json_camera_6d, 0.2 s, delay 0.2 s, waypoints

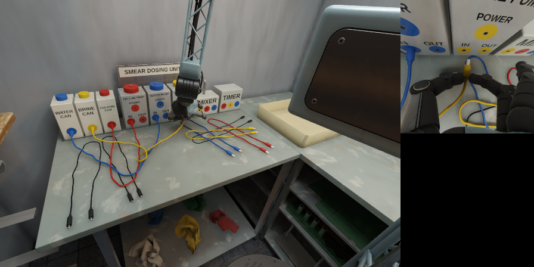R -88 -82 945, -15 32 94, 94 -26 24, 7, tips 0 -17 159, 30 110 168, 0 13 160, -30 110 168. Camera 1332, 7 -82 -56
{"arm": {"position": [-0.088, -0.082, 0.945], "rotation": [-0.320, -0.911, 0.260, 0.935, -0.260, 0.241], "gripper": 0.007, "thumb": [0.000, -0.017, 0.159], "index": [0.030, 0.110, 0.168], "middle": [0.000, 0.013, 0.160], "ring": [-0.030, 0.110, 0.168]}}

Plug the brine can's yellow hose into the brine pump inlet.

{"arm": {"position": [-0.095, -0.076, 0.960], "rotation": [-0.383, -0.895, 0.227, 0.898, -0.305, 0.316], "gripper": 0.000, "thumb": [0.000, -0.001, 0.149], "index": [0.030, 0.107, 0.169], "middle": [0.000, -0.010, 0.145], "ring": [-0.030, 0.107, 0.169]}}
